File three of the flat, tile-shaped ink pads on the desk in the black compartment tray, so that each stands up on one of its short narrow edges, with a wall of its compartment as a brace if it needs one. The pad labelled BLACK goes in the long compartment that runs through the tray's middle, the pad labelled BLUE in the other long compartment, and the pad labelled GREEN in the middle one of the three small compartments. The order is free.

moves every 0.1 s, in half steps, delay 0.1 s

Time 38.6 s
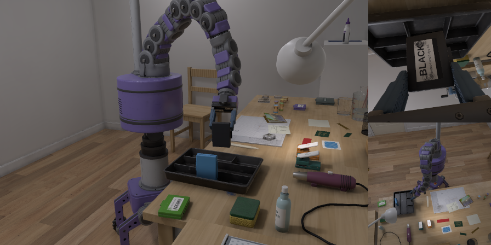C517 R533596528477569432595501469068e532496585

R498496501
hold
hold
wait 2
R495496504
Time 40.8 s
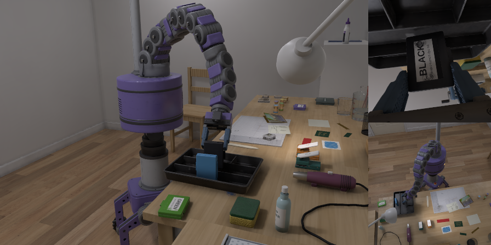C517 R524607505477569432595501470068e525509570

R499508503
hold
hold
hold
R496500501
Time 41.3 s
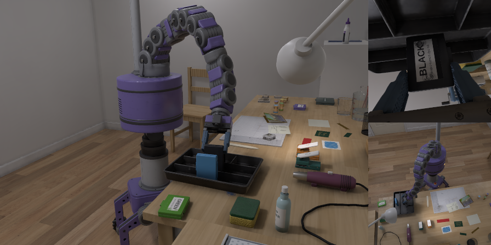C517 R525609505478569431595501470068e525510570

R496502501
R498504501
R498506501
R499508503
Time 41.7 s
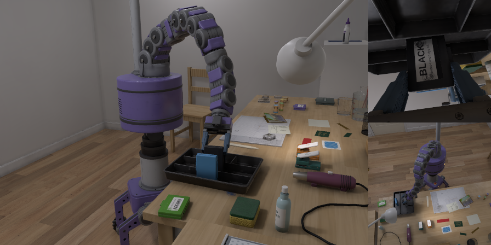C517 R525610505478569431595501470068e526511570

R497506503
R496496501
R496496501
hold
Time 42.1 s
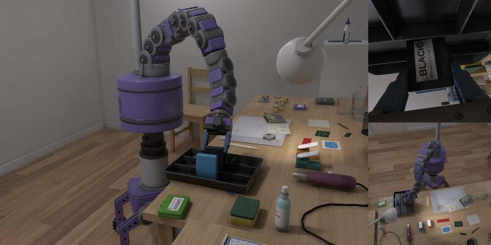C517 R524610505478569431595501470068e526511570

hold
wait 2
R497496503500500500526
hold
hold
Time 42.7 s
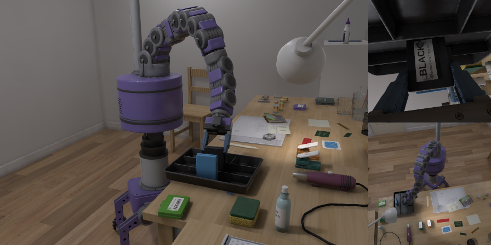C517 R524610505478569432595501470075e526511570

R498498501
hold
hold
R498492507
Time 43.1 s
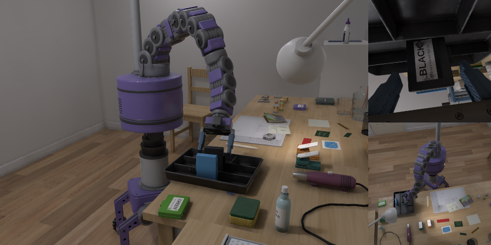C517 R524610505478569432595501470094e526511570

R503480518
R508464531
R513444544
R515430550
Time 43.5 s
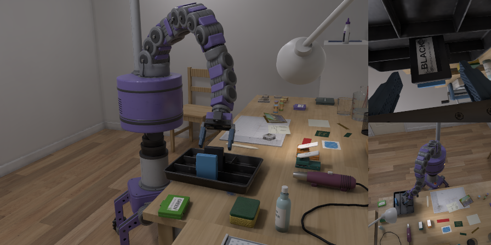C517 R527603511478569431595501470094e526504574

R512426547
R509424533
R502436523
R502454512
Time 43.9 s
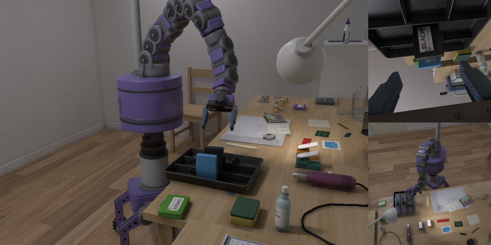C517 R529588519478569431595501470094e524490580

R500478506
hold
hold
R491494488496512489500
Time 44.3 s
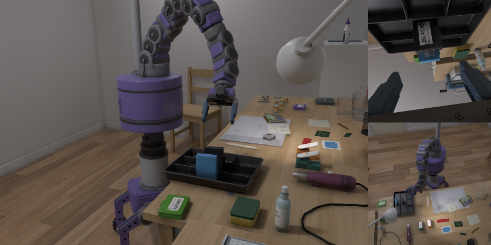C517 R529586520478569431595501470094e523488581

R484490476492524475500
R476488464489536461500
R470488456488546451500
R466488451486552447500
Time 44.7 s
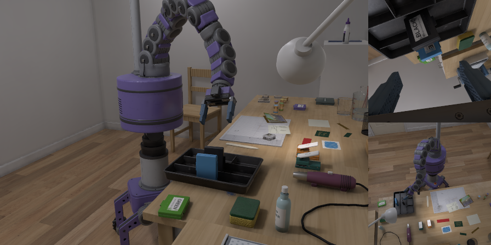C517 R525584512478570432581474447094e515488576

R465488449486552447500
R468488450486552447500
R468490450485554446500
R465492449484554446500
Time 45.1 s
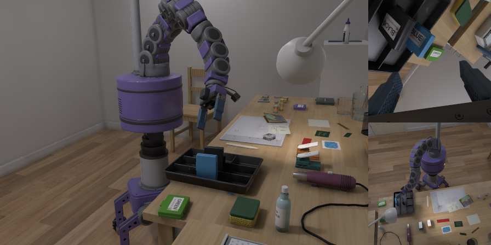C517 R518582501479572434536443426094e505491571

R464496452486554447500
R465494449486556447500e492514479
R470496450486556447500e501512476
R470498450485554450500e502516478
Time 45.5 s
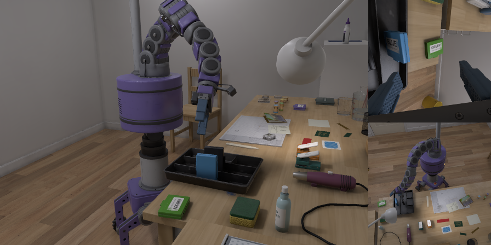C517 R511582489480574435478432430094e502494567

R469498452487554449500e501518476
R470498450486554447500e501522476
R470502450486556447500e503526475
R470504450487556449500e506528470
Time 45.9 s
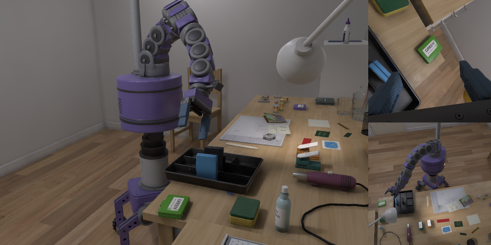C517 R504583478481575437428446457094e501498562

R472508451487556449500e506532470
R470512451487556449500e502536465
R474514454488556451500e496532463
R475512458490550457500e495532465
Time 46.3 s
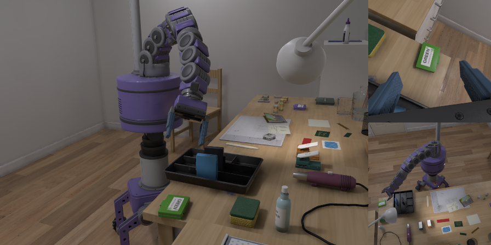C517 R498586466482576438403476499094e501503555

R481512467490540463500e495532472
R484508476492530473500e498528477
R488506485495522481500
R493502494498512488500
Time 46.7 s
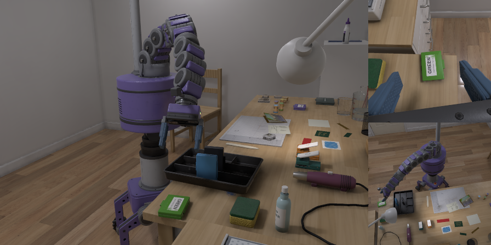C517 R495589460483577438403499525094e500508551

hold
hold
hold
hold
hold
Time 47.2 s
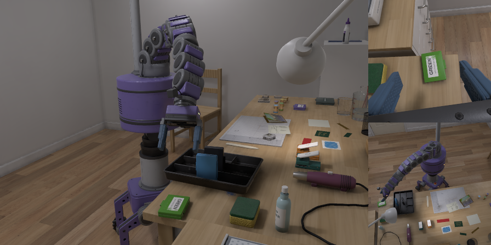C517 R494589460484577438403500526094e499509550

R497524493
R495554481
R492580473
R492592473498500501500e500594466
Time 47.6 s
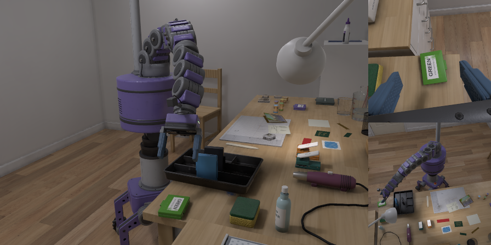C517 R493599456483577439404500526094e500519546

R495592481
R496580491
R499560496e484560480
R499542498497500499500e483540483
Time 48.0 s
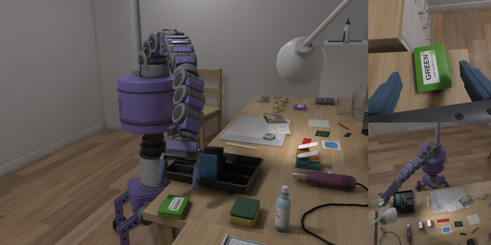C517 R493617452482577438404499527094e498535541

R498522501e491528493
R499506503
R499494503
hold
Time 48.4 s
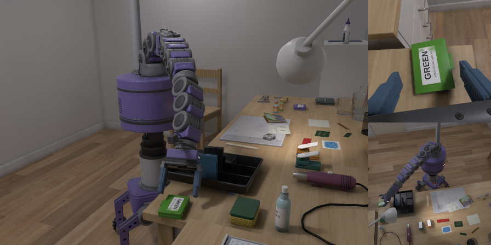C517 R493621452483576438404500527094e497537541

hold
hold
R497512503
R497526503500500500493e491536493
R499524503e491534493
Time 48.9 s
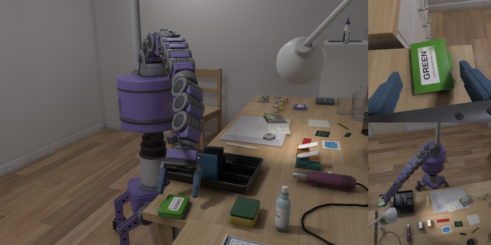C517 R492623453483577438404500527094e497540541

R499514503
R500506504
hold
hold
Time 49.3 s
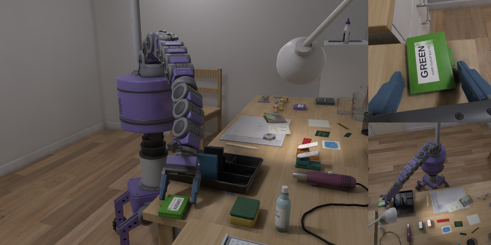C517 R493627453483576438404500526087e497543541

R499496503500502500475
hold
hold
hold
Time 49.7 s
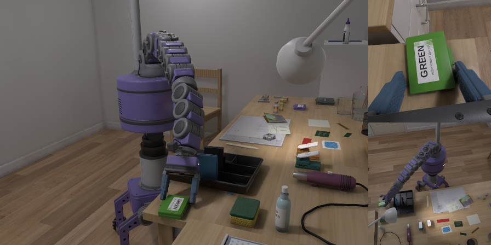C517 R493627453482577438404500527072e497543541

hold
hold
R499494503
R499480503500500500490
R499458503
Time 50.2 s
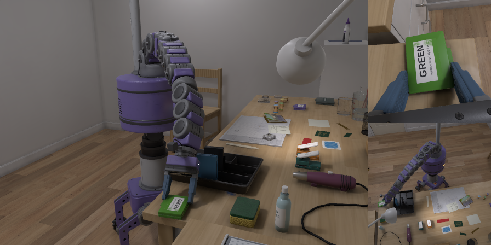C517 R493626453482577438404500527068e497541541

R498428501
R498404501
R499394503
R499394503
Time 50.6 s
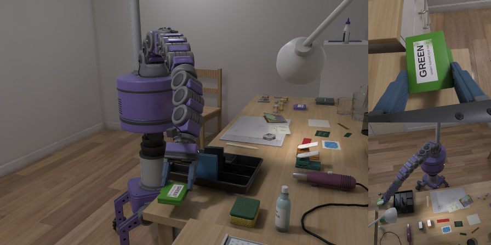C517 R493610453483577438404500527068e496524541

R498412501
R499440503
R499468503
hold
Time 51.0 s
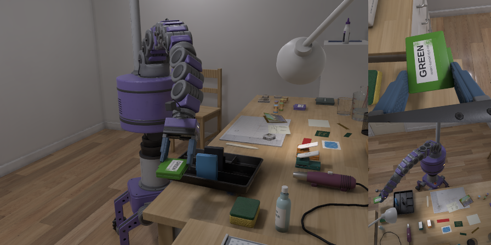C517 R493595453483577438404500527068e496512542

R496496501
hold
R500494504501498502500
R506484515502486512500
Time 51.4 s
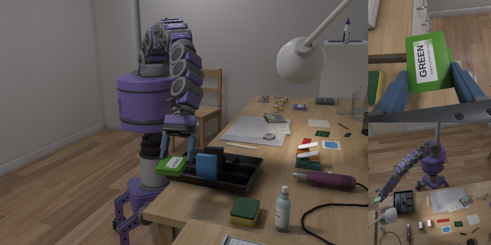C517 R493594453483577438404500527068e495512542

R513468527504474522500
R522452541507462534500
R527442554508450544500
R535440562510444548500
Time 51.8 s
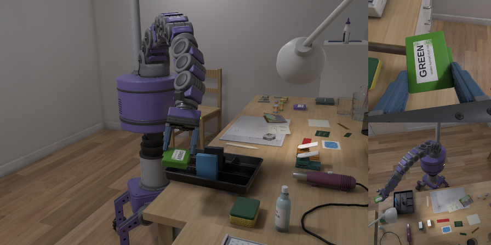C517 R496587459482575437402479503068e498500548

R535448568511444551500
R540462575512444553500
R543470578511442551500
R546482579511444551500
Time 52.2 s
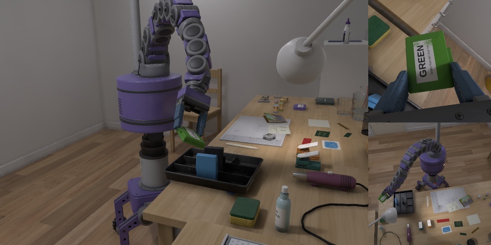C517 R504577474481573435425446462068e505487559

R546488581512444553500
R547496583515444554500
R547496583513444555500e561494564
R546498581513446555500
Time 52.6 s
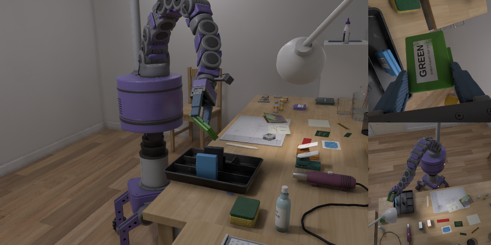C517 R514575491480571433473430434068e518483573

R544500581513446555500
R546502581515446554500
R544508581513448555500
R545520577513448555500
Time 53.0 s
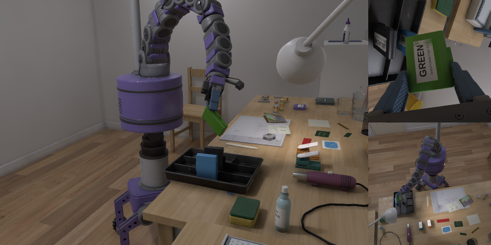C517 R523576509479569431531438428068e529483588

R542534576513448557500
R535548568515448556500
R531556557515450554500e547554538
R524556544512456549500
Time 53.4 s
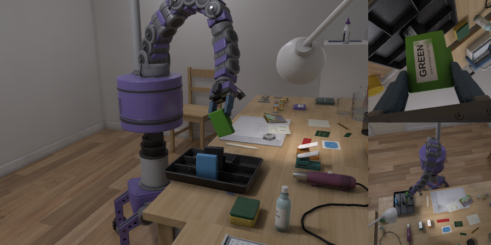C517 R532585524478567430578469446068e541491598

R517552534510462541500
R512540525508470531500
R506526517506480521500
R502512510502490512500
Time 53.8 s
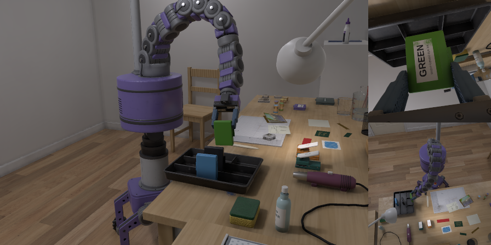C517 R535595530477566428595498467068e546500601

R500502504
hold
hold
R488496481
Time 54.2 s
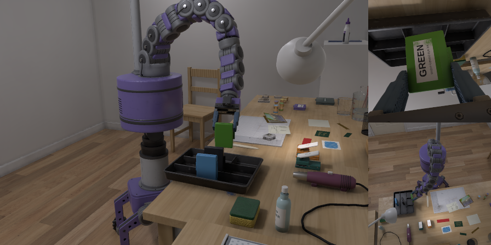C517 R536597531477565428595501470068e546500602

R480498460499500498500
R480514459
R483532468499500498500
R489540483
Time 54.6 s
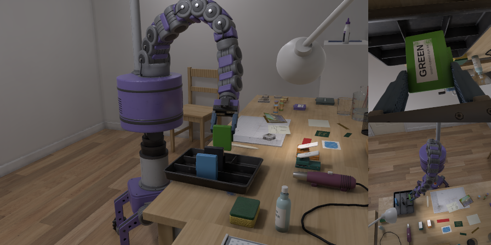C517 R533599524477566428595501470068e543504593

R494538496
R499530503
R499520503
R498508501
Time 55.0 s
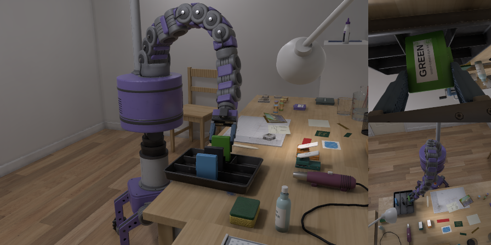C517 R532608522477566428595500470068e543511591

hold
hold
hold
R498500501
R498504501
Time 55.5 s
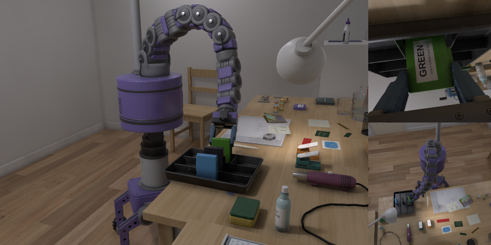C517 R532609522477566428595500470068e543512591

R496504501
R496504501
R499506503
R498496501
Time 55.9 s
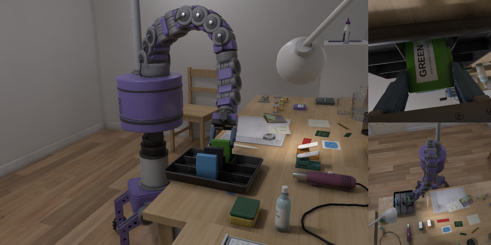C517 R532610522477565428595500470068e543513591

R498496501
hold
hold
hold
hold
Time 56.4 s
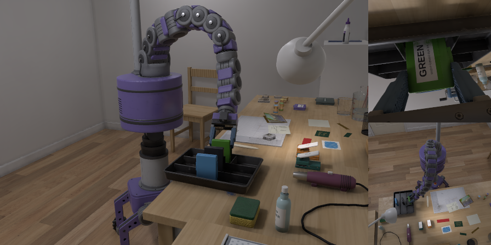C517 R532610522477566428595500470068e543513591

R497496503500500500527
hold
hold
R498498501
hold
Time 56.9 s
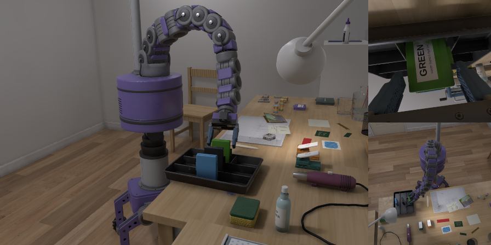C517 R532610522477566428595500470092e543513591

hold
R499496503
R502486512
R506474528
R510458543
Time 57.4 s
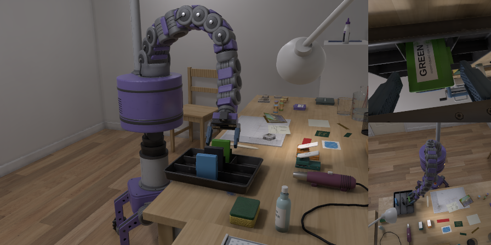C517 R533609524477566428595500470094e544511594

R515446556
R516438564
R518434564
R517432556
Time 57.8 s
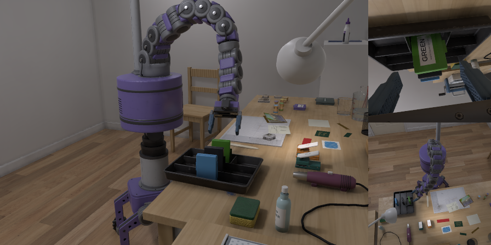C517 R537596536478565428596500470094e548498608

R509432546
R507438534e492446529
R505452524e493462522
R502470512e494478507
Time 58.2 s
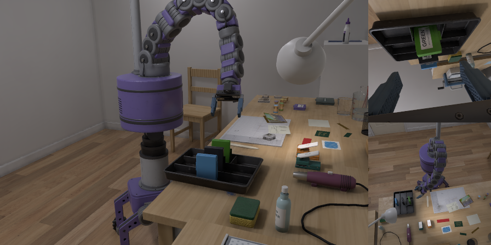C517 R539583545478566428595500470094e547486616

hold
hold
hold
hold
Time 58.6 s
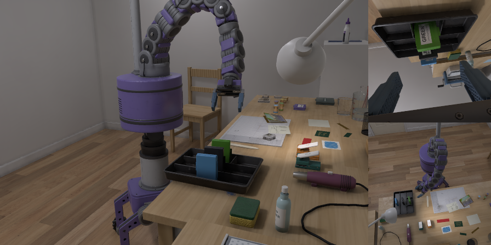C517 R539581546477566428595500470094e547485615

hold
hold
hold
hold
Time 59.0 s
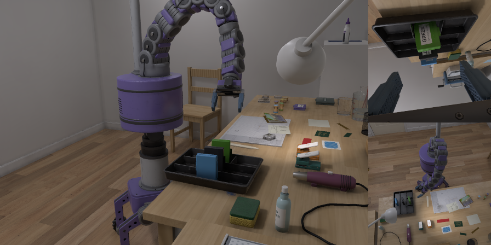C517 R539581546477566428595500470094e547485615

hold
R498496501
hold
hold
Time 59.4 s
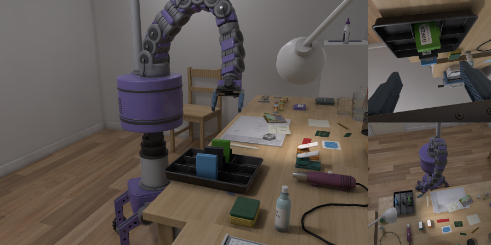C517 R539581546477566428595500470094e547485615

done
